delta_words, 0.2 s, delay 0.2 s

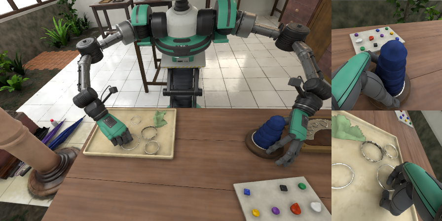R -217 513 362, 0 100 0, 81 0 -58, 6, tips 17 31 106, 18 61 108, 6 43 74, -10 40 66, -22 39 60. L 318 483 312, -62 78 9, 12 -3 99, 96, tips 13 8 123, 20 -95 127, 4 -131 118, -16 -134 108, -35 -117 93. Base. Camera 515, -6 70 71, 100 9 0

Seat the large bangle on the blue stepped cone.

R left 1 down 4 tipaway 0 open 2t500500501i499503502m500500500r500500500l500500500 L down 1 tipaway 0 close 1t498494502i502488496m500500500r500500500l499498498 B500500500
